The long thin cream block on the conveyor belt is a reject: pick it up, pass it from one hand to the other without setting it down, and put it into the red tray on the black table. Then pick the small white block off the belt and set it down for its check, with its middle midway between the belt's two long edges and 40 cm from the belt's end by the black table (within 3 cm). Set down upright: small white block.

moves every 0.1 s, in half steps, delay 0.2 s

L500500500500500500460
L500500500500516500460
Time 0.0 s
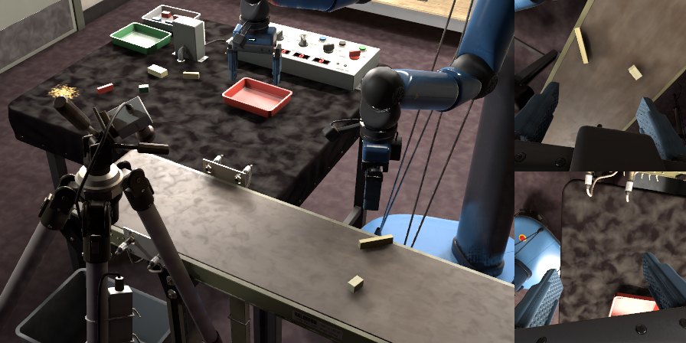C537 R491712630499600498402499521094e557670675 L549718527500600500485500401094e605682579

L500498500500540500460
L500498500500566500500
L502500501500586500465
L502500501500596500500
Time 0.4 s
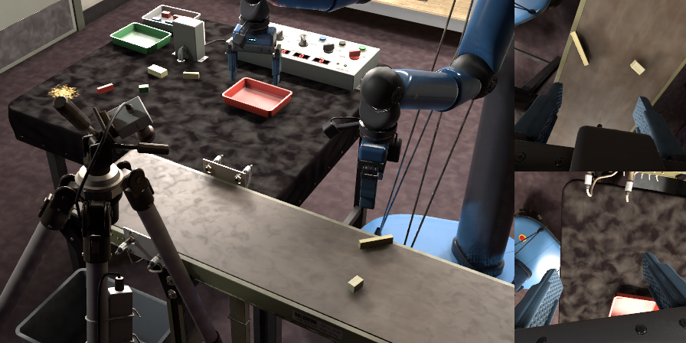C537 R491713630499600498402499521094e557670675 L549717527500600500464500407079e605682579

L500500500500598500500
L500498500500600500500
L500498500500600500500
L500500500500600500500
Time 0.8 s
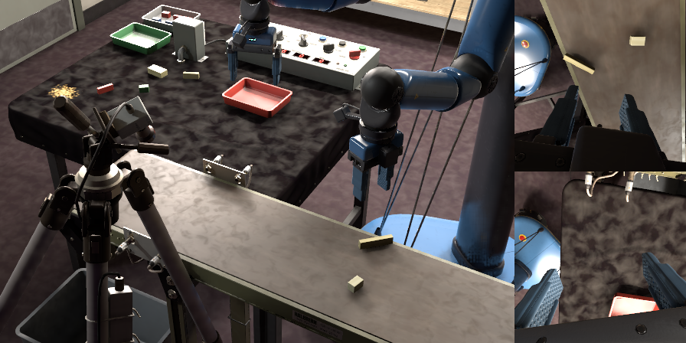C537 R491713630499600498402499521094e557670675 L549718527500600500411500455051e605682579

L500500500500600500500
L502500501500600500500
L502500501500600500500
L504504502499576502500
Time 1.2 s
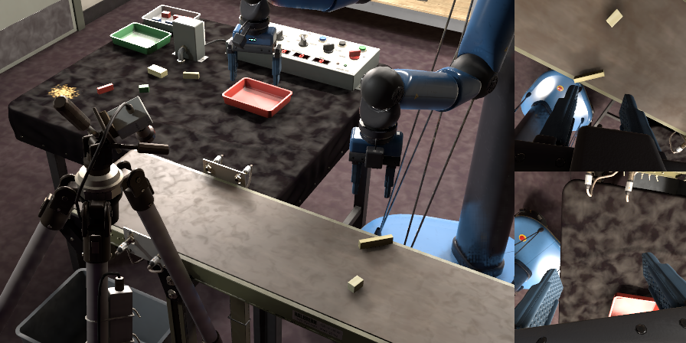C537 R491713630499600498402499521094e557670675 L549718527500600500402500520051e605682579

L506512505497540505500
L511522510496522512500
R502498501 L517532515495522518500
L520536517492524520500
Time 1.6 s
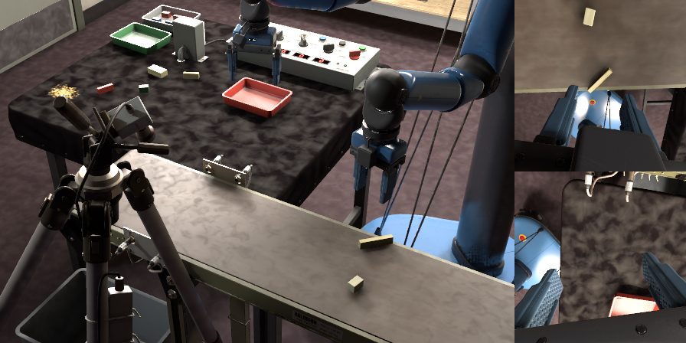C537 R491713630499600498402499521094e557670675 L549719528498600499427499569051e607683580

L522538518490524520500
L519538519490524520500
L519538519490526520500
L519538519487526520500
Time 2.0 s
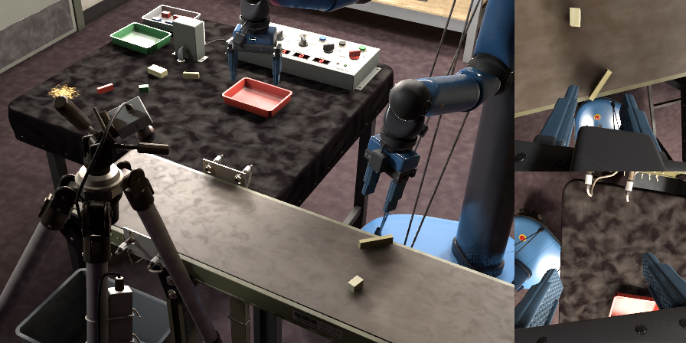C537 R492712630499600498402499521094e557670675 L554728532481598495444493582051e618687589

L519536519487524520500
L520536517485524519500
L520536517484524519500
L519530516485520515500
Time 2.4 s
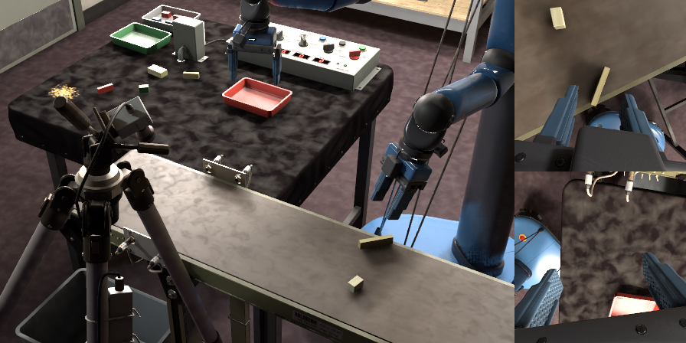C537 R491712630499600498402499521094e557670675 L558736536465593492462494592051e629688600

L514522512490514511500
L506512505495508506500
L502504501
hold
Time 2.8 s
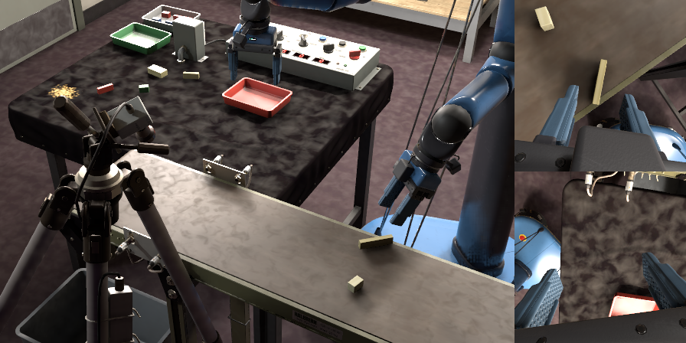C537 R492712630499600498402499521094e557670675 L562742539455588489475500597051e635687610

hold
hold
R500506500 L501506503
R500518500e500518500 L502518501e502518501
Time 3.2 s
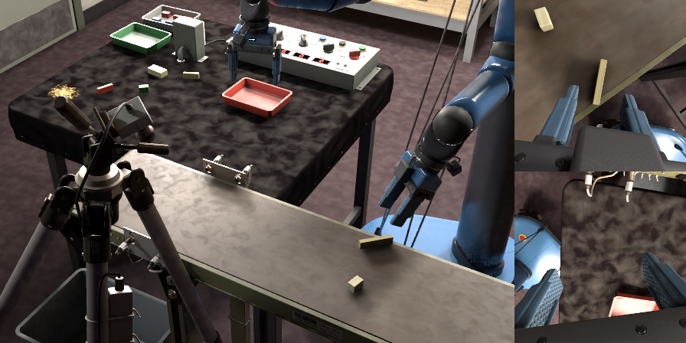C537 R491712630499600498402499521094e557670675 L562743539454588488476500597051e636687610

R500530500e500536500 L500532500e502536501
R500534500e500540500 L498534499e500540500
R500526500e500528500 L498524499e500528500
L500510500
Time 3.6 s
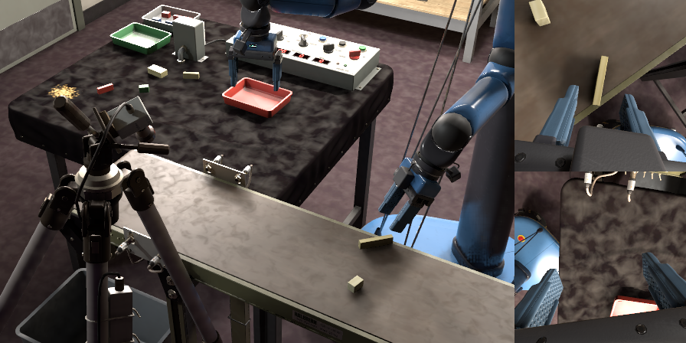C537 R492717630499600498402499521094e557674675 L562747539454588488476500597051e636691610

hold
hold
hold
hold
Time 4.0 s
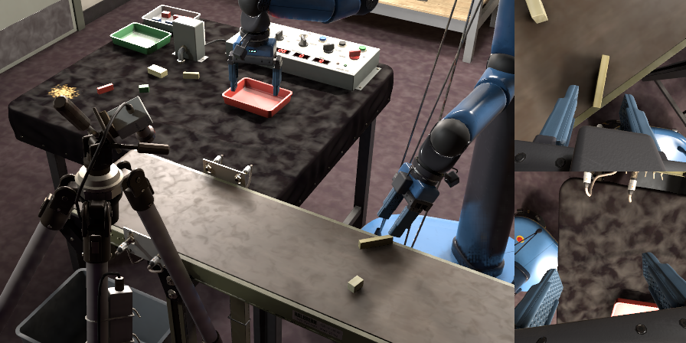C537 R491720630499600498402499521094e557678675 L562750539454588488476500597051e636695610

L500512500
L497522501
L496532500499502502500
L494538499499502502460
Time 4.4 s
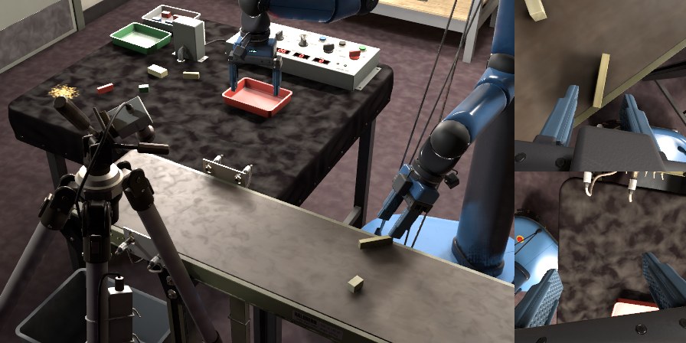C537 R492720630499600498402499521094e557678675 L562752539454588489476500597051e636694610

L494532499500502500460
L494522499500502500460
L496512498500500500460
L500504500500498500471
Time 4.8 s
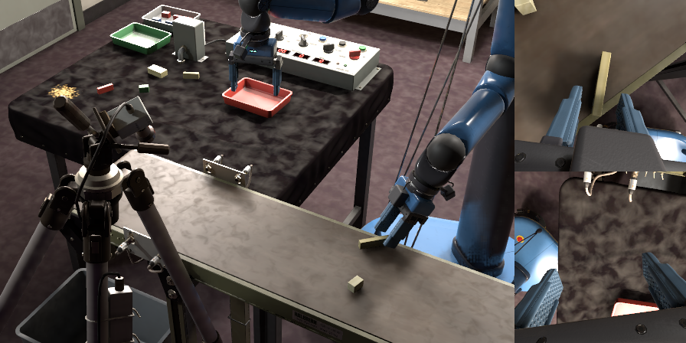C537 R492720630499600498402499521094e557678675 L560758539454588489477500597043e635695609

hold
hold
hold
hold
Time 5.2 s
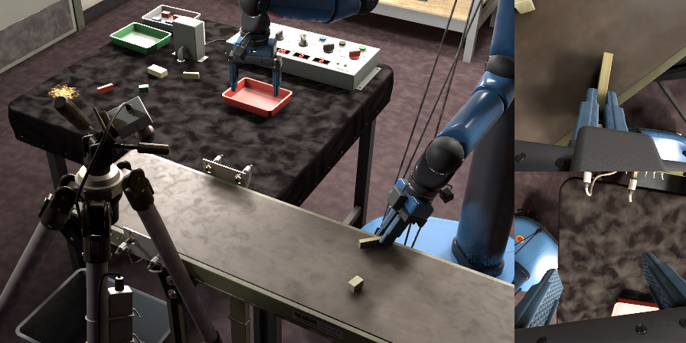C537 R492720630499600498402499521094e557678675 L560760539453588489477500597010e635695608

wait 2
R499500502494496499460 L496476503500502500500
R498500504486492497460 L489454508500504500500
R499500506477488497460 L471440526497514501500
R498500508471486496500 L453434543495524502500
R498502508469486495500 L442444556494530503500
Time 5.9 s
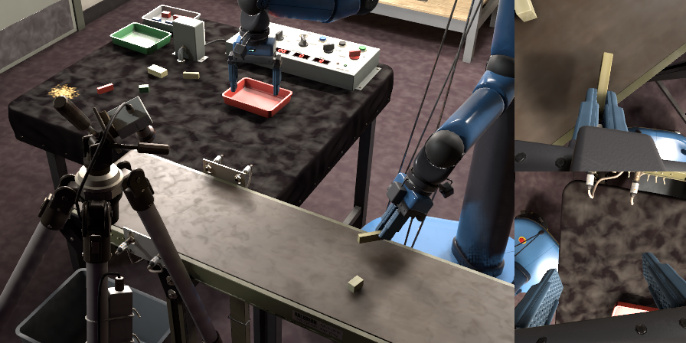C537 R491720630500600495402501519094e558678676 L559757539453588489478500597010e635695609

R497500505468484497466 L437460562495534504500
R498500504467484499500 L435472565494538503500
R499502506467486499500 L434478567494538503500
R499500506469486500500 L435484570495536504500
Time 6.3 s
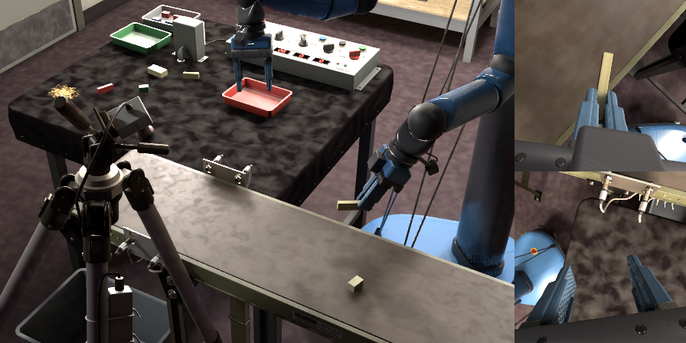C537 R491720632505595471400507506054e558681683 L547743551450587496499505600010e636695607

R499500506468486501500 L434488572495536504500
R498502508468486501500 L436488571494536503500
R499504511469486504500 L437488573494536503500
R499510515477480510500 L439490574494538503500
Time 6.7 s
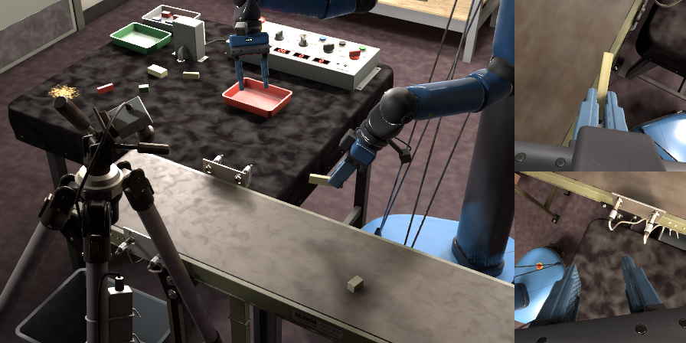C537 R491720633509585449400506493049e560683690 L533740566449586505527510596010e632695602

R498518517487476516500 L441492575494536503500
R500524509494474520500 L444494577494536503500
R503528499495474522500 L446494578494536503500
R506526488495474522500 L448494579495536504500
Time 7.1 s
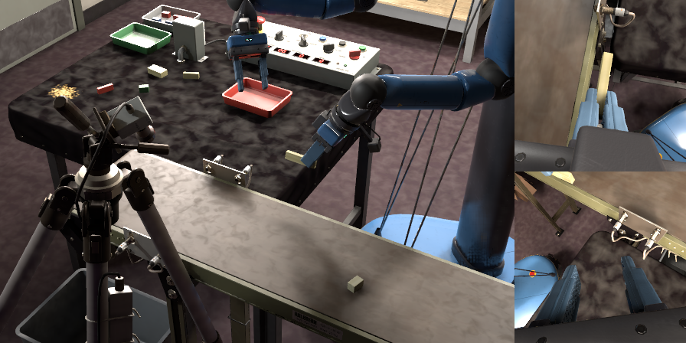C537 R490723636512576436403497477049e560684694 L519737583450585515552516584010e624695599

R509522482495474522500 L450494580495536504500
R506516483497480519500 L452496581493536505500
R506510488498486512500 L456496581494534503500
R504504493499492506500 L466496566495528502500
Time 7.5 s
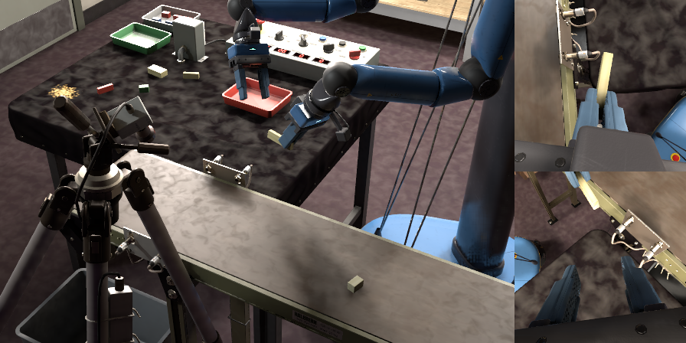C537 R491729634512576436411479459049e561685693 L508736601453585524572521566010e614694598

L476498546496520503500
L490500524499512502500
L498498508
hold
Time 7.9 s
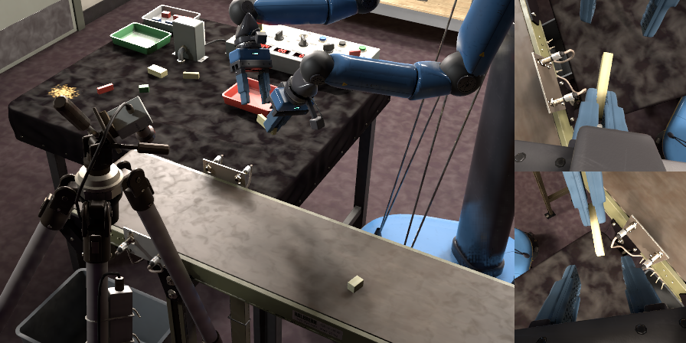C537 R492730632512576436416474453049e562685693 L500736614457585530583525549010e605692599

hold
R505506491
R509512482501502498500
R513518471
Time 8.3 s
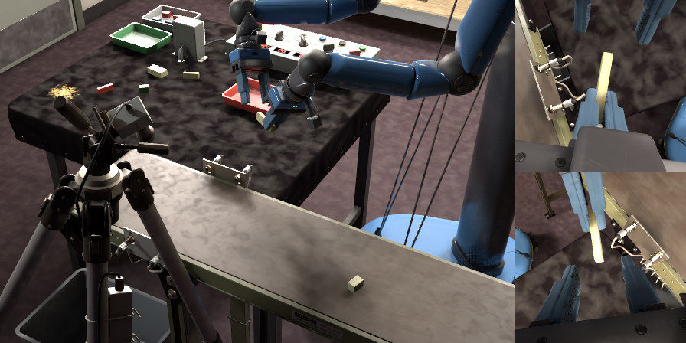C537 R492730632512576436416474453049e562685693 L499736616457585531585526546010e604692600

R515520463500502500460
R514518469500500500460
R511512479500500500460
hold
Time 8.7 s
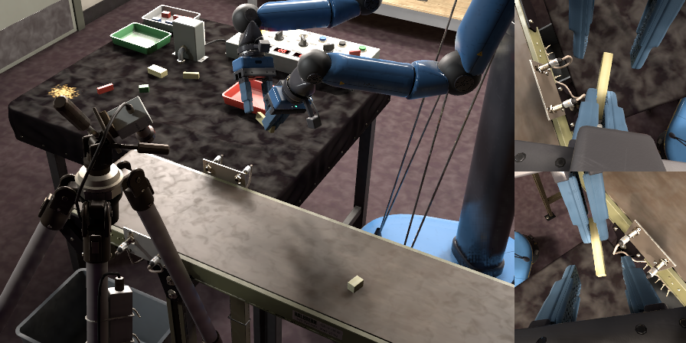C537 R494733628512576436415475454049e563685691 L499736616457585531585526546010e604692600

R501502498500500500460
R500500500500500500472
L500500500
hold
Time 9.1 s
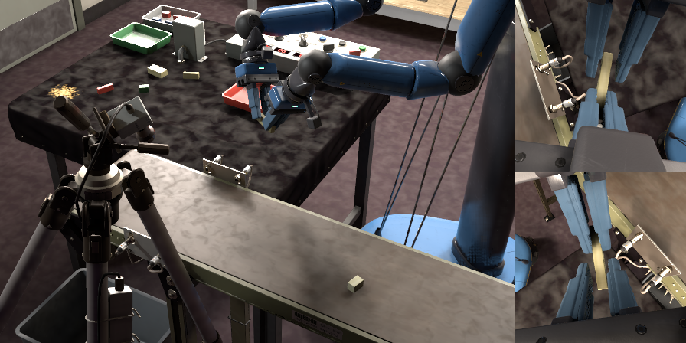C537 R496735624512576436415475454014e563685690 L499736616457585531585526546010e604692600

hold
hold
hold
L500500500500498500515
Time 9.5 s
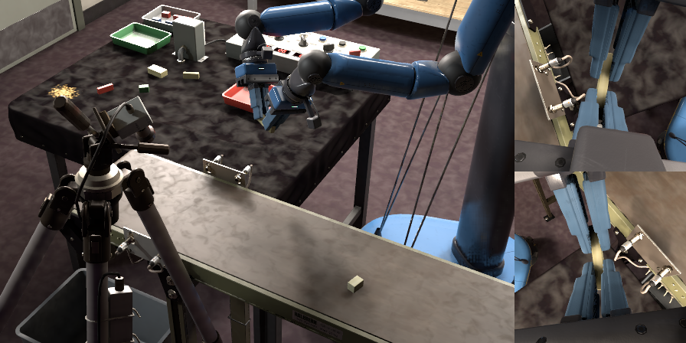C537 R496735624512576436415475454010e563685690 L500736616458585531585525546010e604692600

L500500500500498500514
hold
hold
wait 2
R496500507 L506498489500500500530
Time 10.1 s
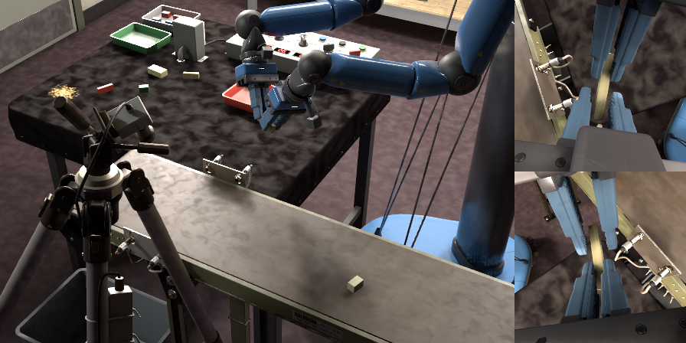C537 R496735624512576436415475454010e563685690 L499736616457585531585525547024e604692600

R493500519 L516496472
R488500537500502500500 L528496449500494500500
R483502554498506499500 L537498429502484501500
R485504564499514497500 L538502423505476503500
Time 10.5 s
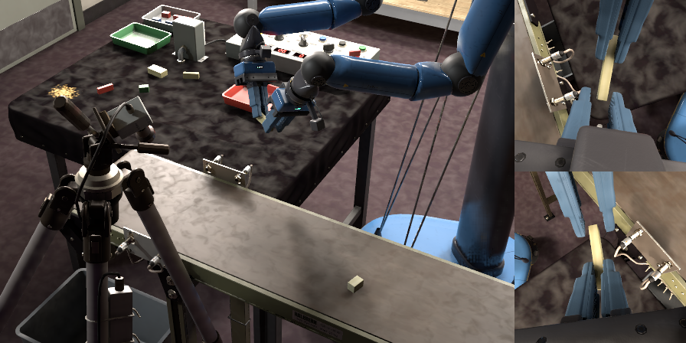C537 R494736627512576436415475454010e563685690 L502736612457585531584525547029e606693599

R488506566500522496500 L532504429506470505500
R490506562500526496500 L528504433504466505500
R494508560500526496500 L527506435505464503500
R497508559498526495500 L526508437505464503500
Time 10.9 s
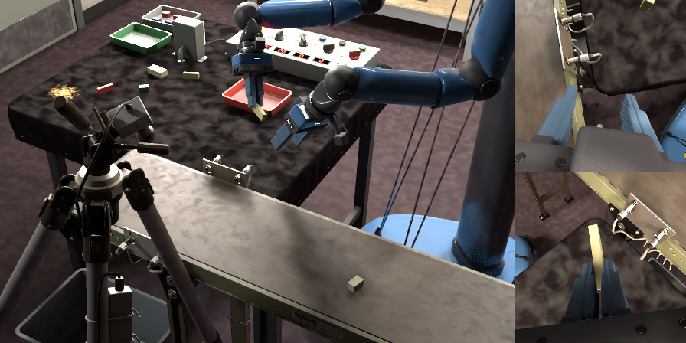C537 R492736639507575435410476463010e565687696 L509736597451583526575525561054e616694598

R497508557498528495500 L526508437505466503500
R497508557501528494500 L527508435505466503500
R499510558501526494500 L527506435507464504500
R501510559498526495500 L527508435507464504500
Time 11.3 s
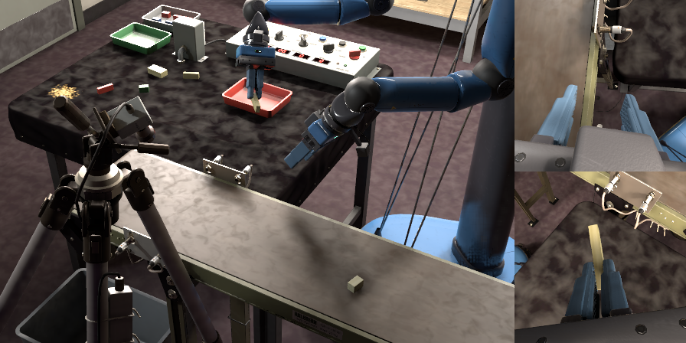C537 R491738652496575434403480483010e572690701 L514738583443581515555523580054e624695599

R503510560498526495500 L527510435505466503500
R504510558500526496500 L527510435505466503500
R504510558500526496500 L528510433504464505500
R505510559499528493500 L528510433505464503500
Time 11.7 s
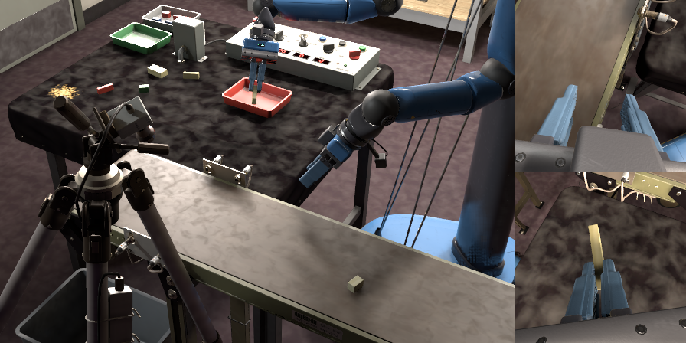C537 R491741667485575435401485506010e579692704 L521740566438579502528519594054e629695600

R505510559499528493500 L529510436505466503500
R504512558500526496500 L528510433505466503500
R504514558500526496500 L530512434505464503500
R504514558500526496500 L527510435505464503500
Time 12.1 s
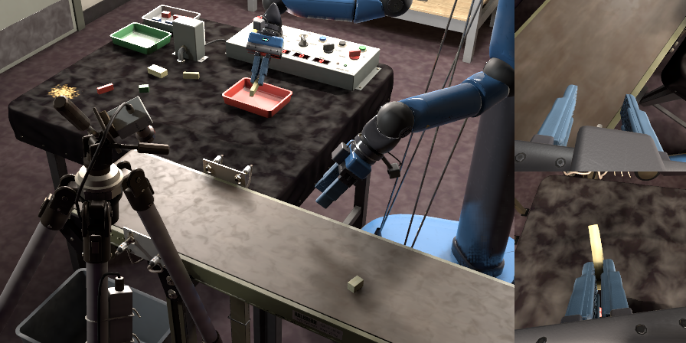C537 R492743680475575439404490526010e585694706 L527742552437577489501515599054e631695602

R505516559501526494500 L529512436505466503500
R505518559499528493500 L530512434505466503500
R506520557498528495500 L530512434505464503500
R506524555500526496500 L530512434505464503500
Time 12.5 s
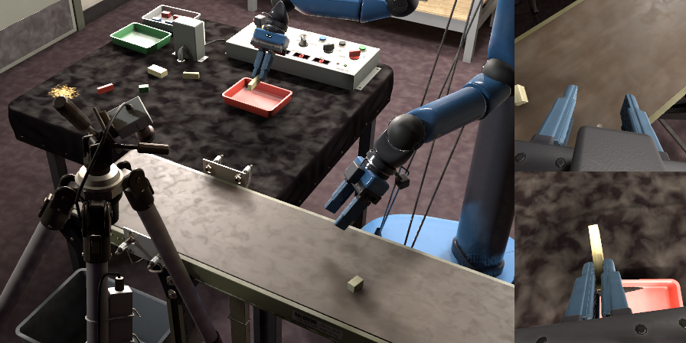C537 R493746693466576445411494545010e590694707 L534745537440577476475510596054e630695602

R506526555501526494500 L529512436505464503500
R503530551501526494500 L529512436505464503500
R503536542500526496500 L531512435505466503500
R504538531500522496500 L528510442505470503500
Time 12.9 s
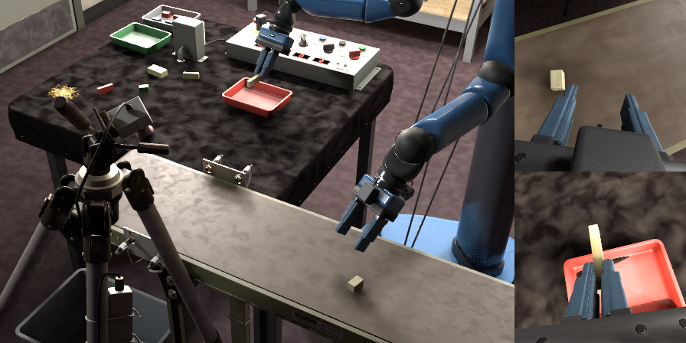C537 R494751704460577451421497561010e593695708 L539747524446577466452505588054e628695600

R502530517499516497500 L520506456504476502500
R501520507501510498500 L514504473502484501500
L506502489
hold
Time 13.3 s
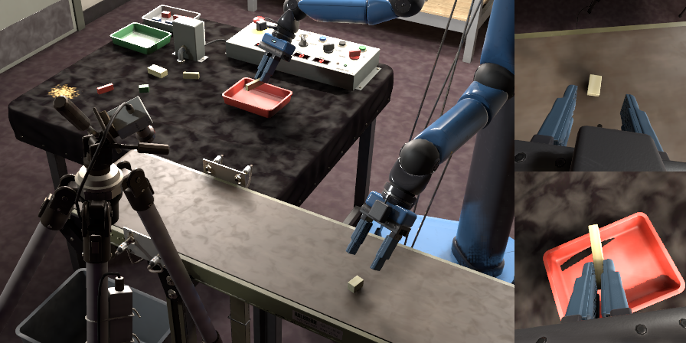C537 R495759711455578458432500574010e594695708 L545750511453577457432500574054e625695596

hold
hold
R498516504 L500500500
R498534508498500499500
R498546508
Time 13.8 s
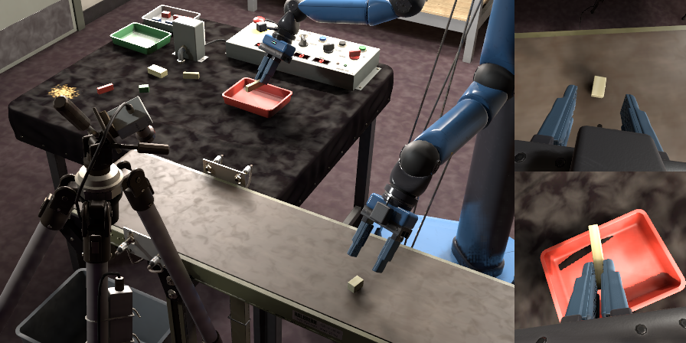C537 R495760712454579459433500574010e594695708 L546750510454577456431500573054e625695596

R498550508
R500544504
R501530503500500500516
R500514500
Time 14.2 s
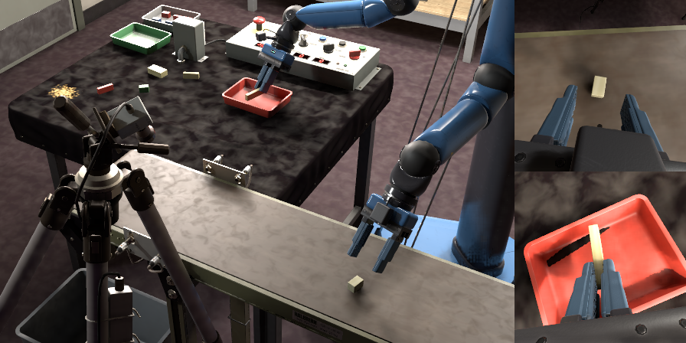C537 R494769713455579458433501574010e590694710 L546750510454577456431500573054e625695596

hold
hold
hold
hold
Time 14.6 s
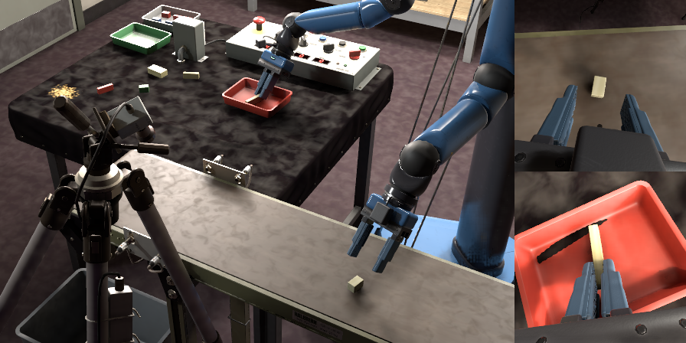C537 R494774713455579458433501574010e588694711 L545750510454577456431500573054e625695596

hold
hold
R502484501 L496510495
R504466502500500500540 L489522487
R508446506500500500540 L482532482
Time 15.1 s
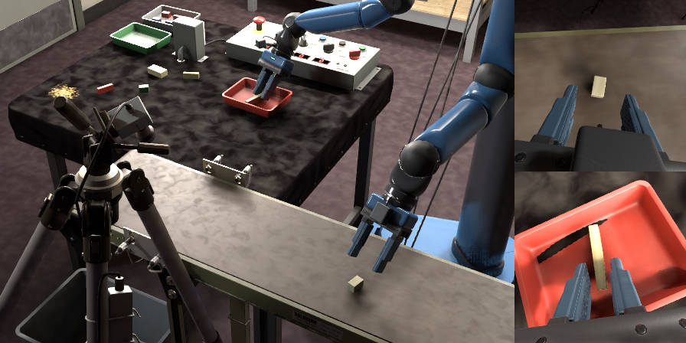C537 R494774713455579458433501574026e588694710 L545750510454577456431500573054e625695596

R513430514500500500540 L479536480502502501460
R519422519500500500540 L482530482501502503460
R526422524500500500540 L489520487500500500460
R532428530500500500540 L494510495500500500460
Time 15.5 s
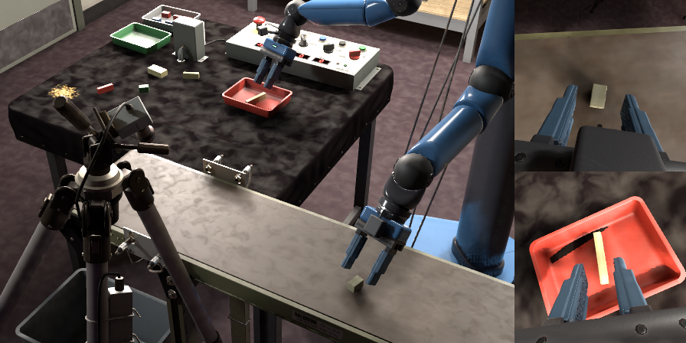C537 R496762715455579458433501574039e593695709 L542756507453577457432500573054e621695591

R534436531 L496500498500500500463
R527452525
R519470519
R509486509
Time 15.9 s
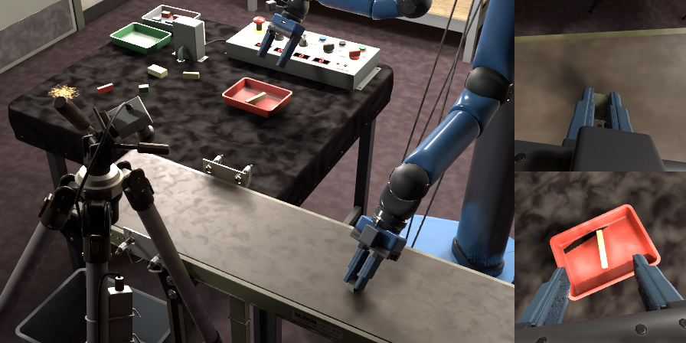C537 R503746721454579459433500574081e599695706 L540759505453577457432500573017e618694589

hold
R500500500
hold
hold
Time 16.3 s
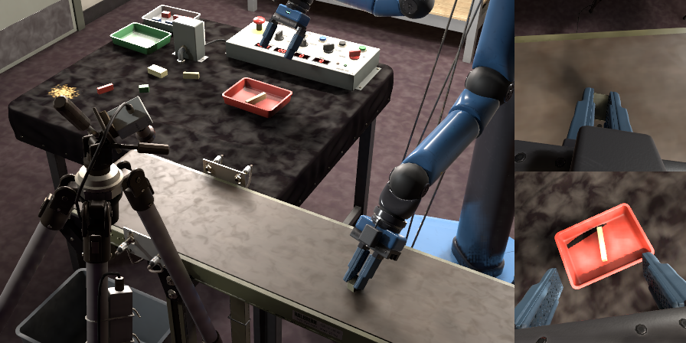C537 R505742723455579458433501574094e600695706 L540759505453577457432500573017e618694589

hold
L495482504
L487462511
L466452527500504500500
L445452541500508500500
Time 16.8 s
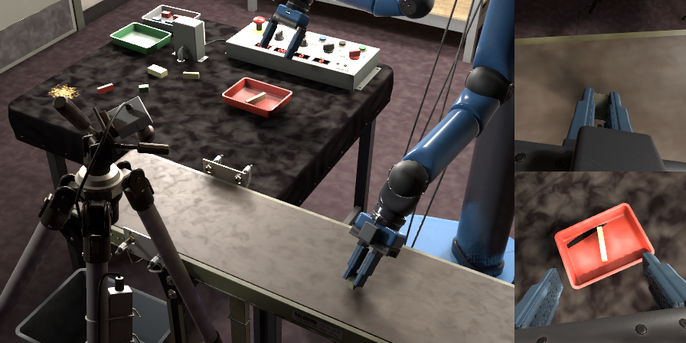C537 R505742723455579458433501574094e600695706 L539756506453577457432500573017e619694589

L430462552500510500500
L423474557500512500500
L420484560499514502500
R500500500 L419492562500516500500
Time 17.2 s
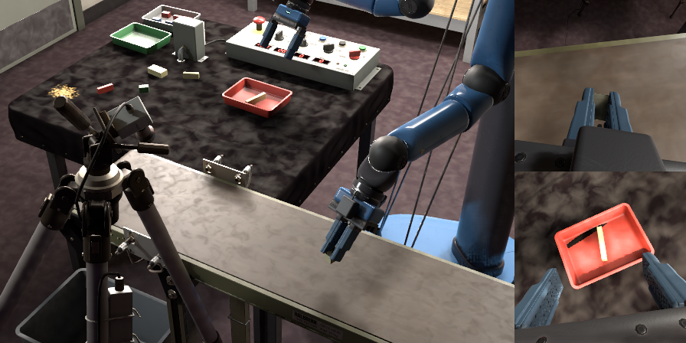C537 R505742724455579458433501574094e600695706 L529748514451577459435500576017e617694590

L420496562500514500500
L421498561502514501500
L421500561502514501500
L421502561500514500500
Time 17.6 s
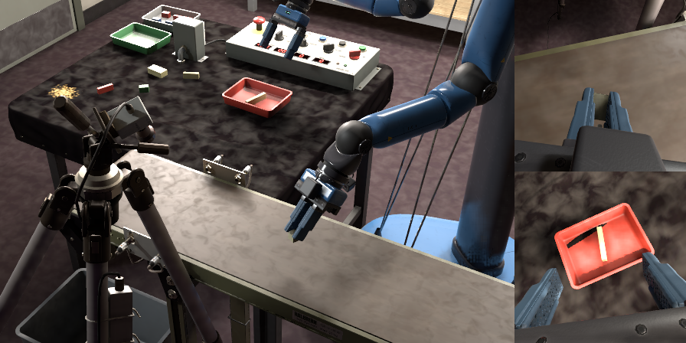C537 R505742723455579458433501574094e600695706 L511746527447577464444501583017e610693589

L421508561500514500500
L421512561500514500500
L424520560500514500500
L429528555502512501500
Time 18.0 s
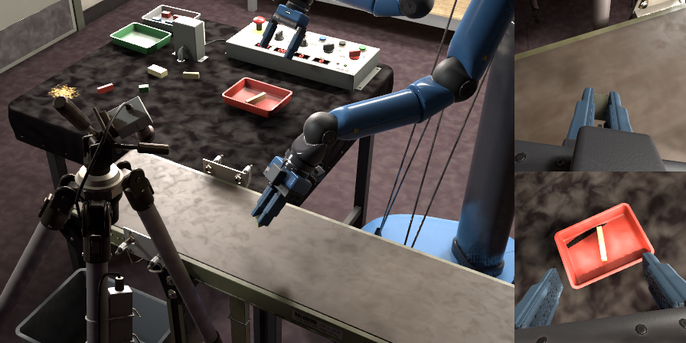C537 R505742724455579458433501574094e600695706 L493747541444577470453500588017e599690588

L446536544502508501500
L465540529500504500500
L481536515
L492528507
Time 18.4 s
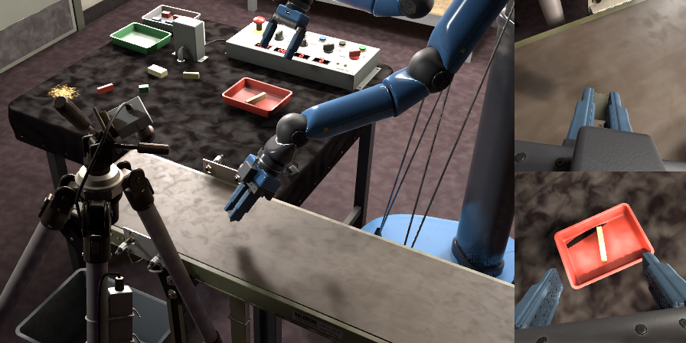C537 R505742724455579458433501574094e600695706 L477754554441577475461500592017e586684588

hold
L502504501
hold
hold
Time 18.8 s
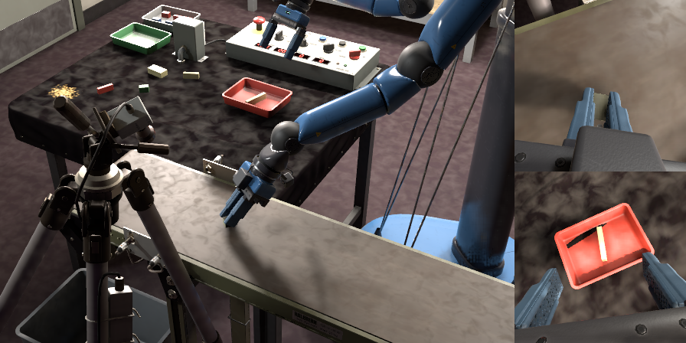C537 R505742724455579458433501574094e600695706 L475759555441577475461500592017e580680588

L500500500500502500515
hold
hold
hold
hold
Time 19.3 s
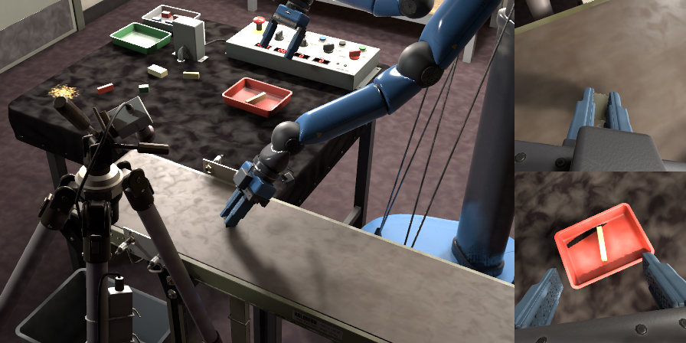C537 R505742724455579458433501574094e600695706 L475759555441577475462500592017e580680588

hold
L500496500500500500540
L504478502500500500540
L512458504500500500540
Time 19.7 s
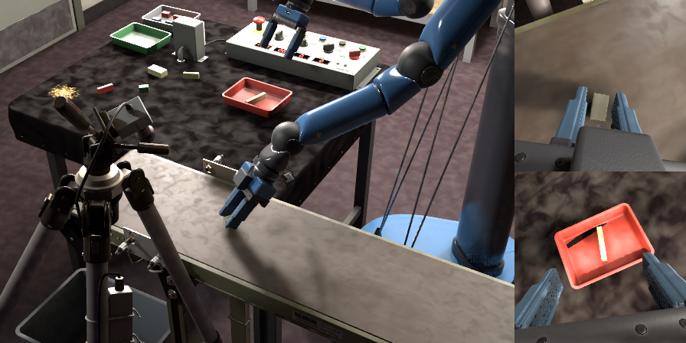C537 R505742724455579458433501574094e600695706 L475759555441577475462500592038e580680588

L528440512500500500534
L544428518
L559428526
L570434530
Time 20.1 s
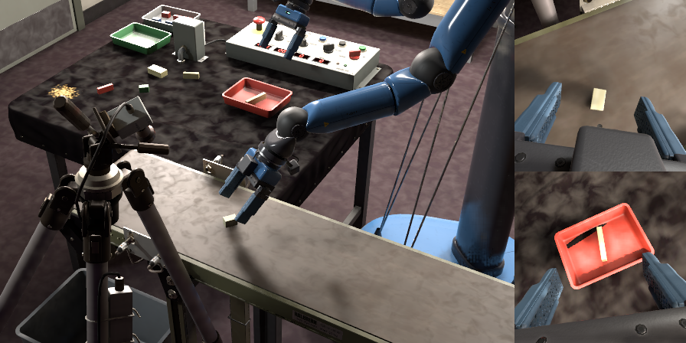C537 R505742723455579458433501574094e600695706 L479749557441577475462500592094e588685590

L565448527
L550466521
L529482513
hold
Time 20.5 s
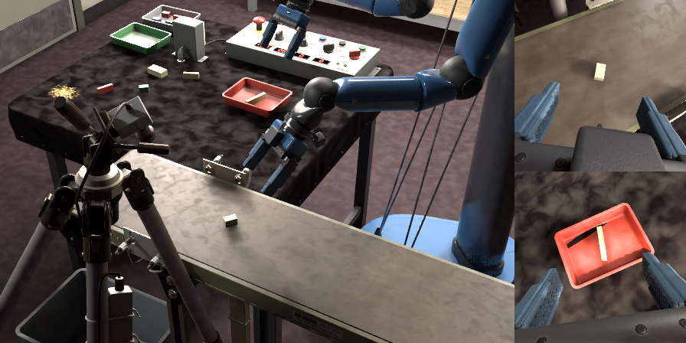C537 R505742724455579458433501574094e600695706 L493736563441577475462500592094e605692595

hold
hold
hold
hold
